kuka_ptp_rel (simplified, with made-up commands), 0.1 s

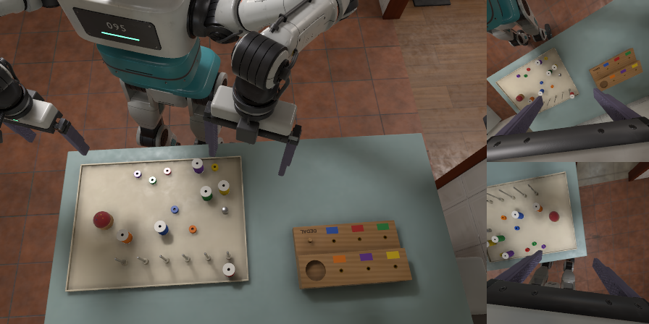R joints 111 22 -85 90 -70 102 -108, 435 -68 243, 0 0 -100, 0 -100 0, 128. L joints -15 128 40 84 126 -103 17, 417 392 375, 13 -2 -99, 4 100 -2, 128. Torso joints 391. Base. Camera 691 455 1030, -37 -10 -92, -25 97 0

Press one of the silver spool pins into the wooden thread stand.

R: PTP_REL {A1 0.05, A2 0.00, A3 0.03, A4 -0.03, A5 0.04, A6 0.05, A7 -0.01}
L: PTP_REL {A1 3.45, A2 -2.73, A3 -3.02, A4 0.87, A5 -1.88, A6 1.07, A7 -3.44}
